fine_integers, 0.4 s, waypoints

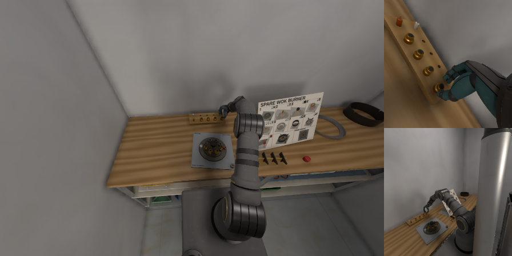R 654 -112 56, 0 0 -100, 95 31 0, 28, tips 12 19 105, 20 59 105, 5 60 106. Base. Camera 17 153 694, 64 -5 -76, -7 -100 0
65436,-11180,5601,-18455,-25399,-30,2761,1227,1934,10472,1984,5935,10521,516,5974,10567,0,0,0

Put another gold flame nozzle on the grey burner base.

65479,-11159,3127,-18439,-25354,57,2807,1252,1989,10472,1981,5863,10518,513,6013,10565,49,49,0
